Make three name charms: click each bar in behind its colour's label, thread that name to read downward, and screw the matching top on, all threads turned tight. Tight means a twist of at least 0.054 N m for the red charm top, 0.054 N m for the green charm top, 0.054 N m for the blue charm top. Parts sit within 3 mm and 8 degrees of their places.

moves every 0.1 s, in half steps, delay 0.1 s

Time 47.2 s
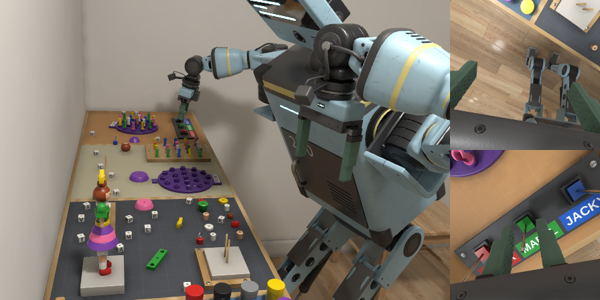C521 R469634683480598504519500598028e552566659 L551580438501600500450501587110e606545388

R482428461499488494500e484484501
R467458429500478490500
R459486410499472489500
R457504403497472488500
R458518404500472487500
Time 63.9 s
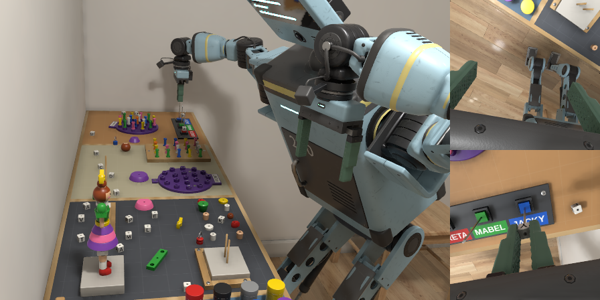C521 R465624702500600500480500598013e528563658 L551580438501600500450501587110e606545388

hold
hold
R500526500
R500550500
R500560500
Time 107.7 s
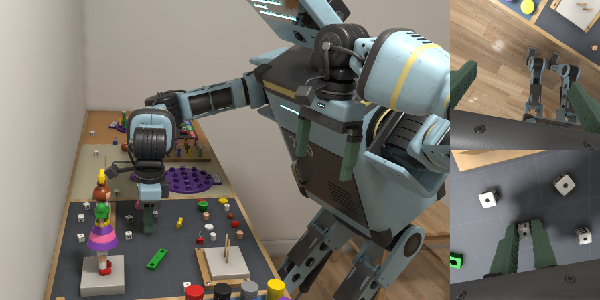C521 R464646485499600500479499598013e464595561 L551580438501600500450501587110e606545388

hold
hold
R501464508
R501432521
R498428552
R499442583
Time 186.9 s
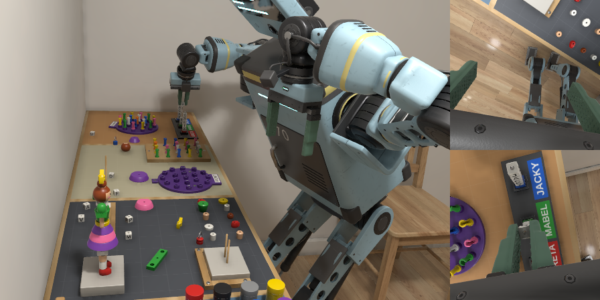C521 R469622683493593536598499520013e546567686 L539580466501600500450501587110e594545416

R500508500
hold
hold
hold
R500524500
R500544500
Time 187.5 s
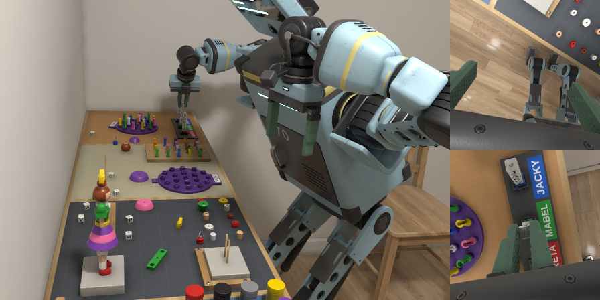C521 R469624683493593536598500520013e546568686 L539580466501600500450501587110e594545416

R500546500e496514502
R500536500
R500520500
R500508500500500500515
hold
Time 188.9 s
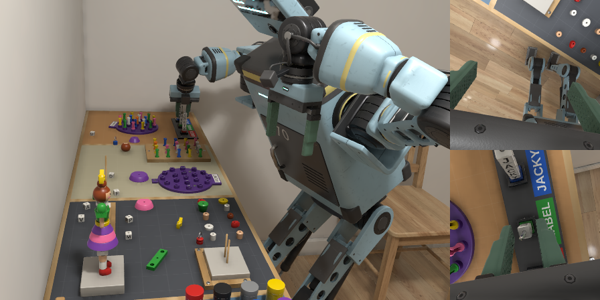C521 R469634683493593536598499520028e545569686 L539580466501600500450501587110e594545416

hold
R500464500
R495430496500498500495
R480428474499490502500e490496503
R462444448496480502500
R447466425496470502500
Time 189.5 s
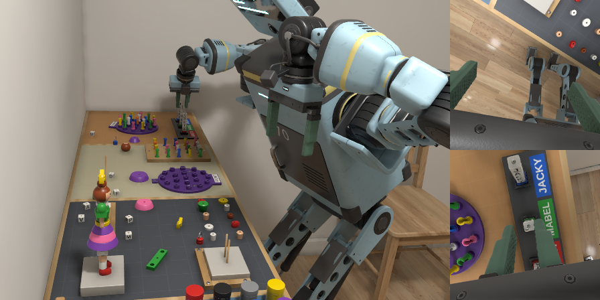C521 R468623681491593535597500523023e545568686 L539580466501600500450501587110e594545416

R441484413496466502500
R440492405496464502500e419508503
R442496402496464502500e414512499
R444498403496464502500e415510495
R445498401496464502500e416504490
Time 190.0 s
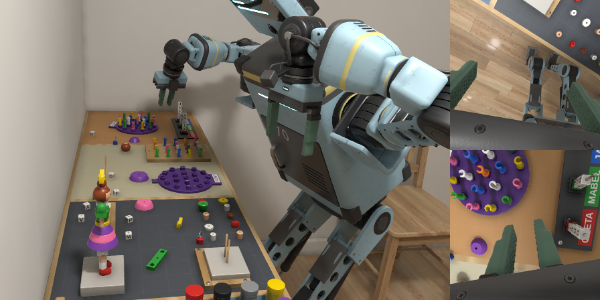C521 R451617655479594526584503555023e521569687 L539580466501600500450501587110e594545416

R449500399494464501500e414504484
R453500398494464501500e412506477
R456500397493464502500e414508471
R457502396494464501500
R460504395494464501500
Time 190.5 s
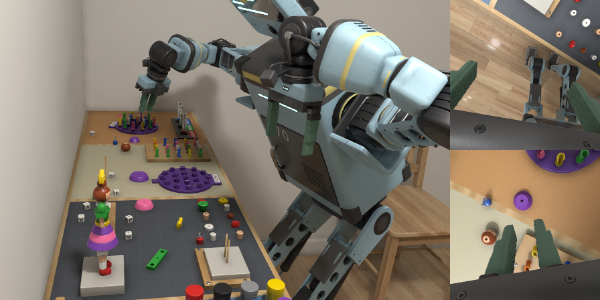C521 R437617627471595513560508579023e496571680 L539580466501600500450501587110e594545416

R463504395494464501500
R467504393493464499500
R471504391494464498500
R472506392496464499500
R475506392496464499500
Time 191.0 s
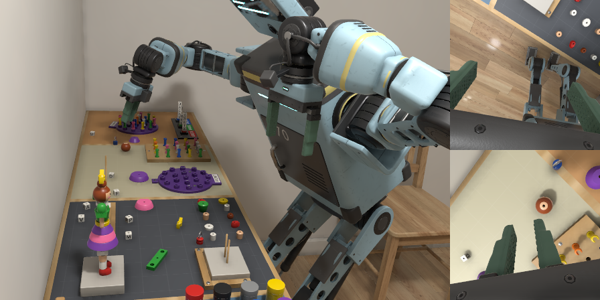C521 R427618598470595498530511595023e475573666 L539580466501600500450501587110e594545416

R480506393496466499500e438504436
R481506391494466498500
R485508389494464498500
R488512389495464496500
R491512391497464498500
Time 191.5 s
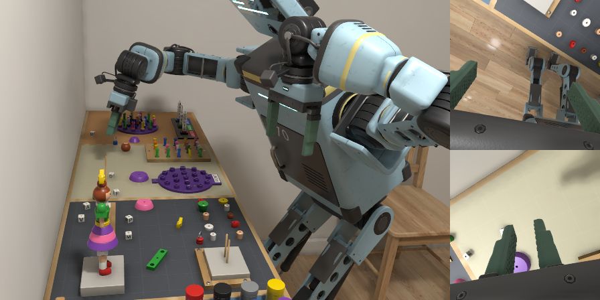C521 R422620571474595486501515599023e462575651 L539580466501600500450501587110e594545416

R494512391497464498500
R496512391495464496500e465508417
R499516390495464496500e471506417
R502518390497464498500e474506409
R505520392497466498500
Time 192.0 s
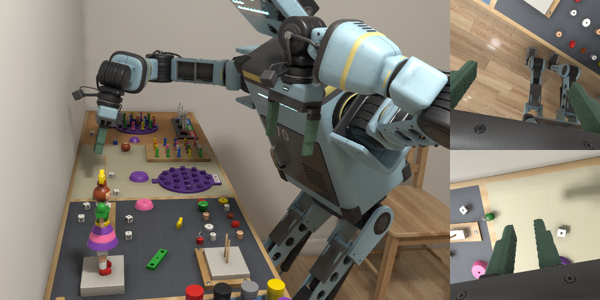C521 R420623541484596476468518593023e451578628 L539580466501600500450501587110e594545416

R507524397498466496500
R508528405498468496500
R507532422498472496500
R505528445497478498500
R504518472
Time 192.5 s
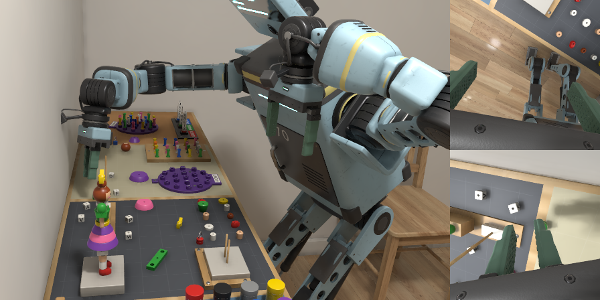C521 R422630515496596471442521579023e448582603 L539580466501600500450501587110e594545416

hold
hold
R500498500500500500500
hold
R498502499
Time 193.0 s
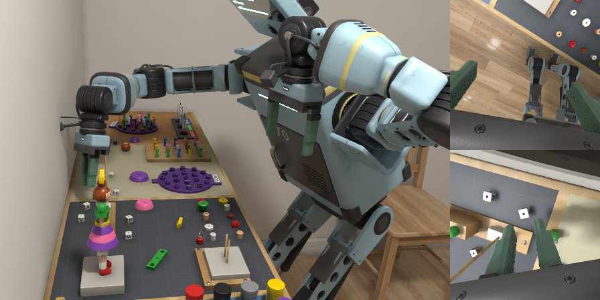C521 R422633511498595470438522576023e448584600 L539580466501600500450501587110e594545416

R496520495500496500500
R499538489500494500500
R501546486500494500500
R501544486
R499532489e503508487
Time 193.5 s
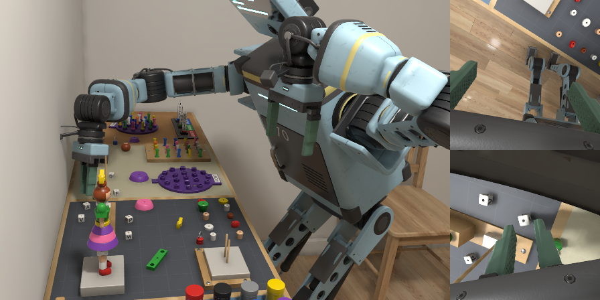C521 R422640509499595470436522573023e449588597 L539580466501600500450501587110e594545416

R499522494
R499510494
hold
R500500500
R499500502502500501484
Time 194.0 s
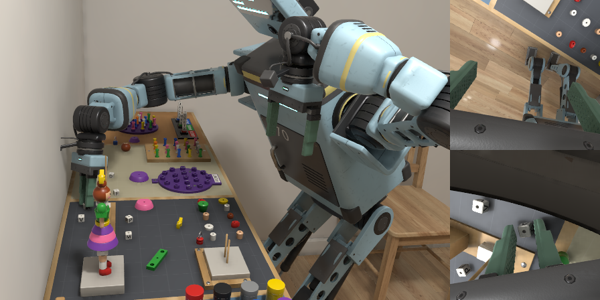C521 R422645507499595470436522573023e449589595 L539580466501600500450501587110e594545416

R499500502
hold
R502502501500500500500
hold
hold
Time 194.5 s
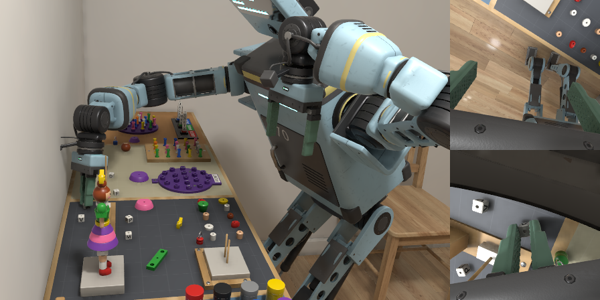C521 R422644507498596471435521573013e449588595 L539580466501600500450501587110e594545416

R500470513500502500500
R502440530
R507430556502506501500
R514442579503508502500
R518454595503508502500e502472592
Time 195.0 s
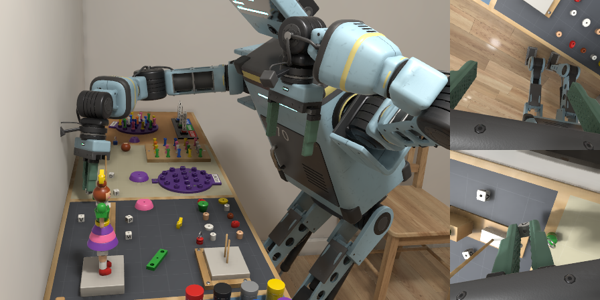C521 R423633516496596471438520576013e448583608 L539580466501600500450501587110e594545416

R518464600504508501500e509474599
R520472604504508501500
R521476603503508500500
R521478603504510501500
R522482606504510501500
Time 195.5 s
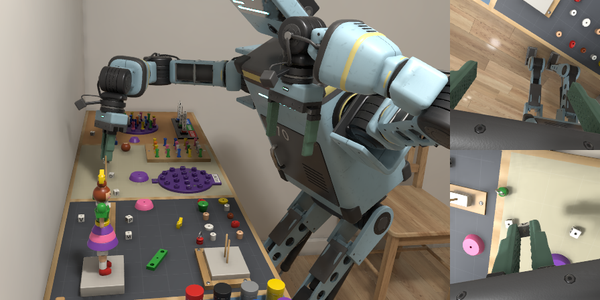C521 R429624543493596474444517581013e453578634 L539580466501600500450501587110e594545416

R522484606504508501500
R523486604504508501500
R525486605503508502500
R525488605503508502500
R525490605504508501500
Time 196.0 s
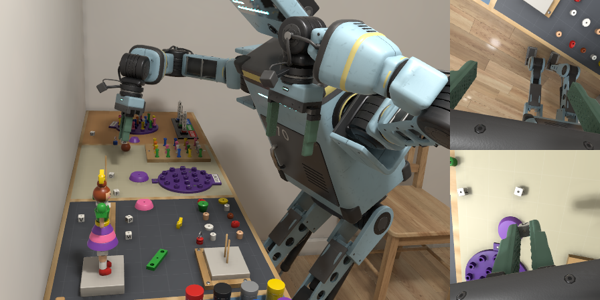C521 R435620572488597478450514586013e468575659 L539580466501600500450500587110e594545416

R526490604504508501500
R526490604503510500500
R526492604504510501500
R527492605504508501500e596488562
R529492603504508501500e599494552
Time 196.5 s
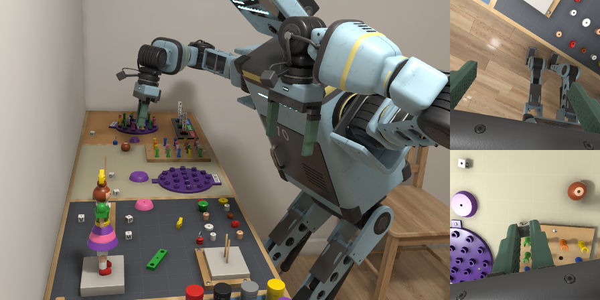C521 R443617601485597482458510590013e492571678 L539580466501600500450501587110e594545416

R529494603504508501500
R529496603504508501500
R529496603504510501500
R530496605504510501500
R529496603504508501500e595500511
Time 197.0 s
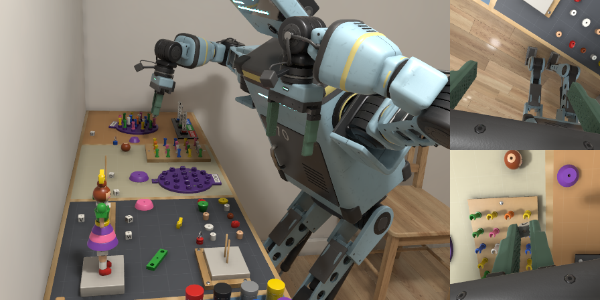C521 R450616626483598486464508593013e515569686 L539580466501600500450501587110e594545416

R530496605504508501500e595504505
R533498601504508501500e587506499
R534498603504510501500
R531500603504510501500
R533500601504508501500
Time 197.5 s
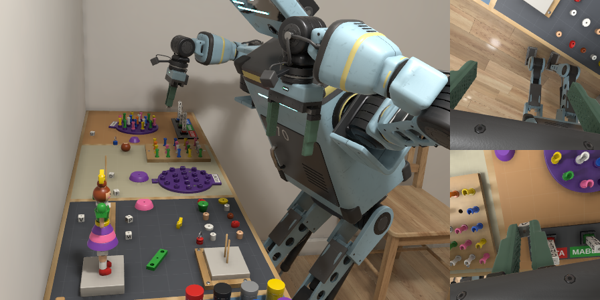C521 R460615657481598490473504596013e545569687 L539580466501600500450501587110e594545416

R534502600504508501500e555504487
R532504593504508501500e547510488
R523512574503506500500e532508492
R516516548503504500500e519506495
R507512523
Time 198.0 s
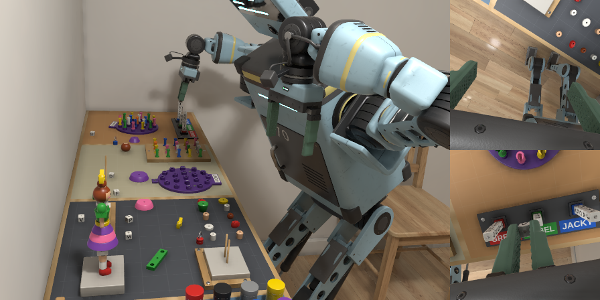C521 R468617680480598494479502598013e556571684 L539580466501600500450501587110e594545416

R502504507
hold
hold
R498508499500502500500
R498514499
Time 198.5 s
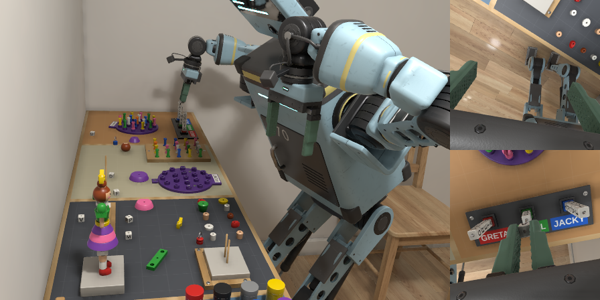C521 R469619682480598495480501598013e556571684 L539580466501600500450501587110e594545416

R500514500
R500512500
R500514500
R500514500
R500510500
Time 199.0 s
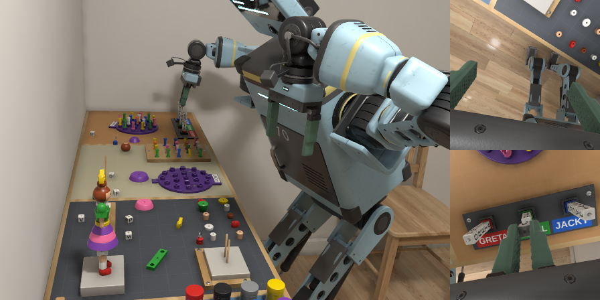C521 R469623682480598495480501598013e556572684 L539580466501600500450501587110e594545416

hold
hold
hold
R500522500
R500542500
R500534500
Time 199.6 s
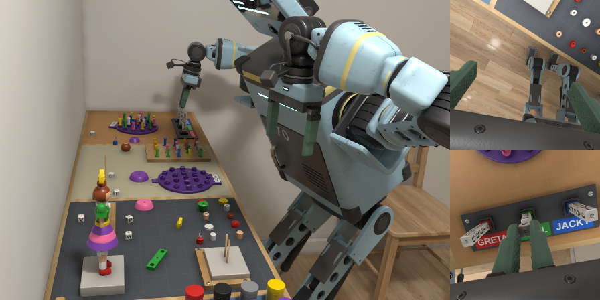C521 R469627682480598495480501598013e557573684 L539580466501600500450501587110e594545416

R500514500500500500515e500510500
hold
hold
hold
hold
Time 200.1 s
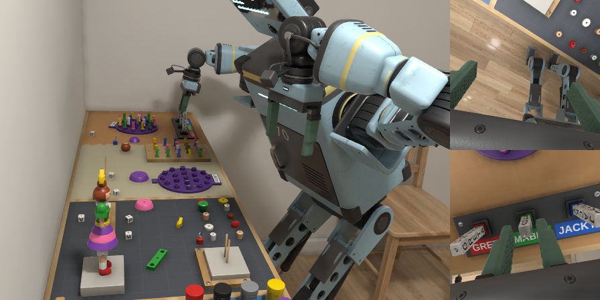C521 R469630682480598495480501598028e557574684 L539580466501600500450501587110e594545416

hold
R498464499
R495434491
R483440456501500498500e477482507
R469464423501500496500e455488513
R463480405e439486513
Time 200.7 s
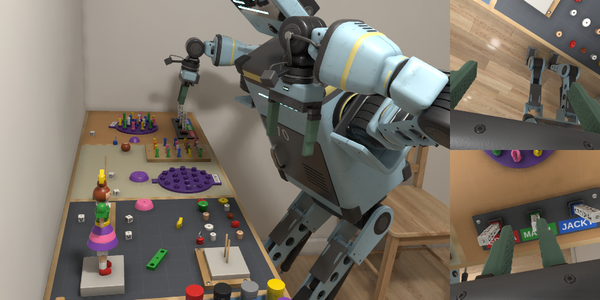C521 R465618673481598496480500598028e551570685 L539580466501600500450501587110e594545416

R462486402500500497500e432488513
R465490402500500497500e421490510
R466492400500498497500e414492506
R467494399500498497500e409496503
R470496398e404500496
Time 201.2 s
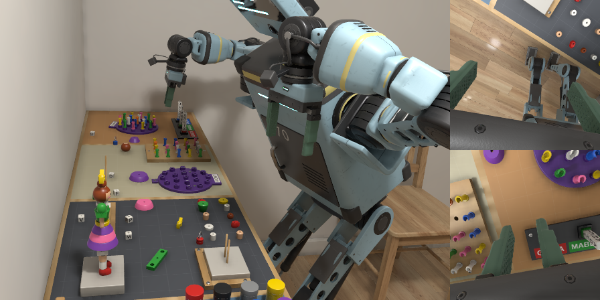C521 R455615646484599496480500598028e530567688 L539580466501600500450501587110e594545416

R473498398500500497500e399500490
R473498398500500497500e392502482
R477498396500500497500e388510474
R477498396500500497500
R480500396
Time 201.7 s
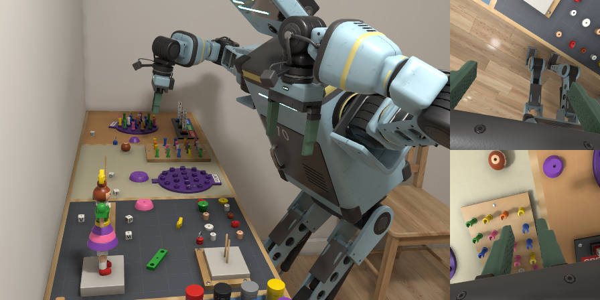C521 R448614618487599497480500598028e500569682 L539580466501600500450501587110e594545416

R483500395500498497500
R484502397
R485502395501500498500
R488502395500500497500
R491502394500500497500
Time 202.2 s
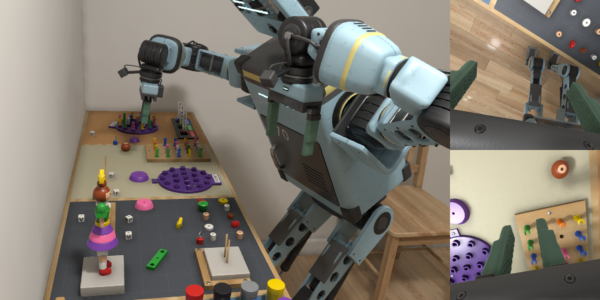C521 R444615593489599498479500598028e477573668 L539580466501600500450501587110e594545416

R493504395500500497500
R494504394500498497500e432508402
R497506394500498497500e442502402
R500506396501500498500
R503506396501500498500
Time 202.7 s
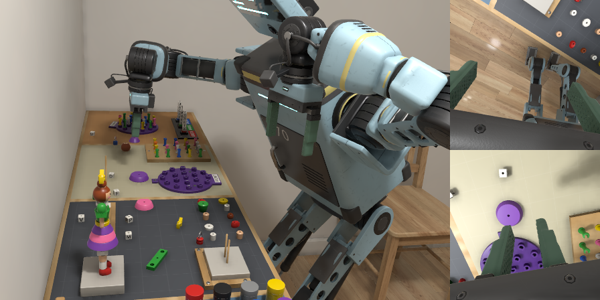C521 R442616561492600499479499598028e454576636 L539580466501600500450501587110e594545416

R504508394500500497500
R504508394
R508510395500498497500
R510510396e490500396
R511512395500500497500e497498396
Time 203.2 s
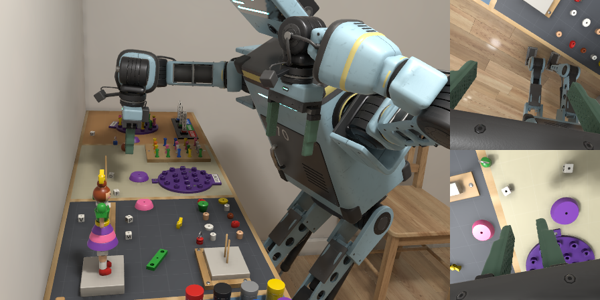C521 R443618535494600500478499598028e448578613 L539580466501600500450501587110e594545416

R513512396500500497500e504502397
R514514397e511502402
R519516398498498499500e517502399
R520518396500498497500e525502403
R521520398500500497500
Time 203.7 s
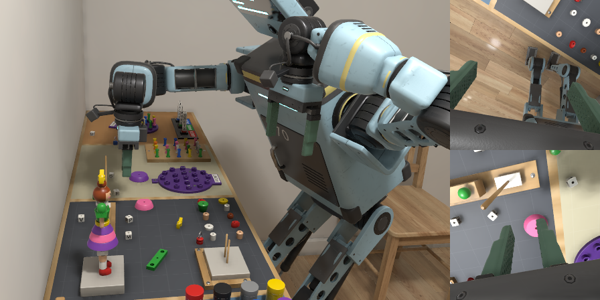C521 R448622504497600500477499597028e451578579 L539580466501600500450501587110e594545416

R522524400
R524530404500500497500
R523534412
R518534431
R514532450
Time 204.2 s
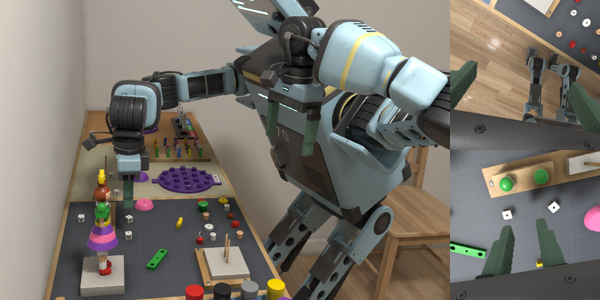C521 R454630479499600501478499597028e464581555 L539580465501600500450501587110e594545416

R505520474
R501508493
hold
hold
hold
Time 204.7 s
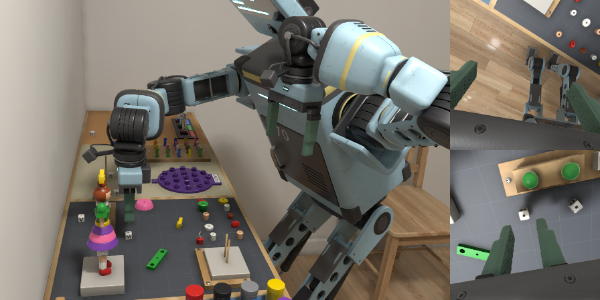C521 R454633476499600500477499597028e467582552 L539580466501600500450501587110e594545416

hold
R500520500501498498500
R500542497501496498500
R501550498
R500548500e504518498
R500536500
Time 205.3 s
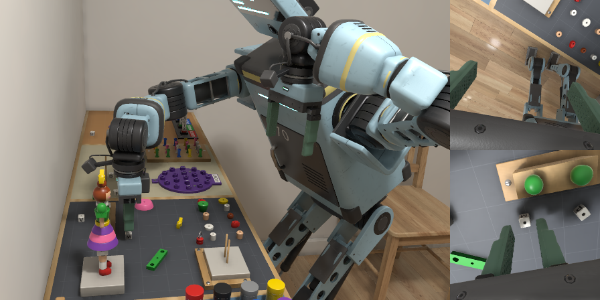C521 R454641476499600501476499597028e468586551 L539580466501600500450501587110e594545416

R501524498
R501512498
R500504500
hold
R500500500500500500479
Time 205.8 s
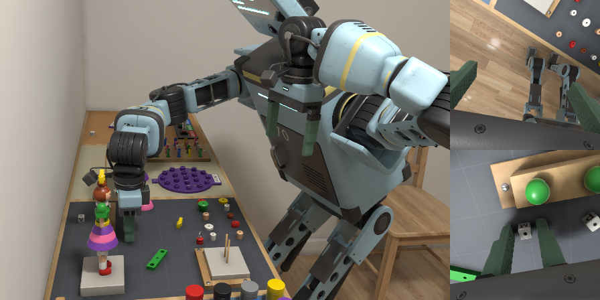C521 R454646476499600501476499597028e468588551 L539580466501600500450501587110e594545416

hold
hold
hold
hold
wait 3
R498466509
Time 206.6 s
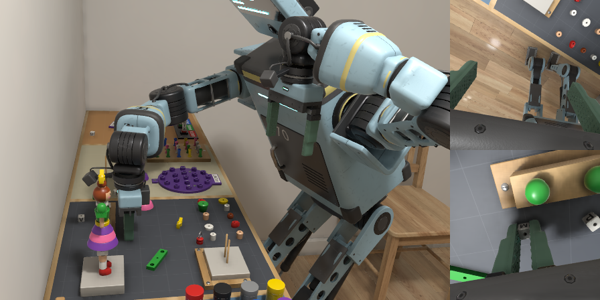C521 R454646476499600501476499597013e469588551 L539580466501600500450501587110e594545416

R496434522
R492430552
R489444583e441480586
R485456600e441484599
R488466607e450492603
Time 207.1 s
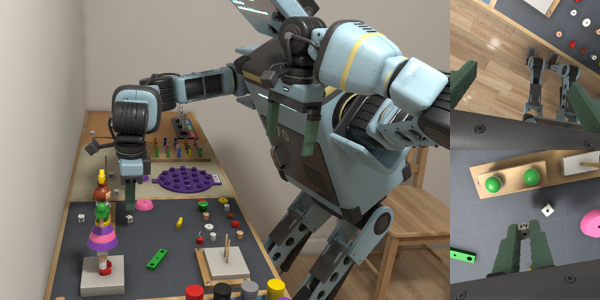C521 R453631489499600500476499597013e459583562 L539580466501600500450500587110e594545416

R488474610e459498605
R490478611501502498500e468498607
R490482611e475496607
R492484611
R494486609
